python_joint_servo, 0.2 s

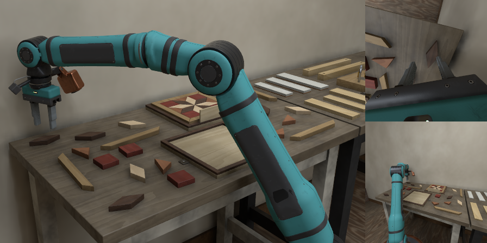R joints -35 26 69 0 84 95, 760 497 75, 0 0 -100, 86 51 0, 52. Base. Camera -562 841 615, 78 -50 -38, -54 -84 0
arm.servo_j([-0.618, 0.458, 1.212, 0.001, 1.468, 1.658])
arm.gripper.move(0.052)
base.move(0.000, 0.000, 0.000)

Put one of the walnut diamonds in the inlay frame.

arm.servo_j([-0.603, 0.489, 1.213, 0.001, 1.437, 1.730])
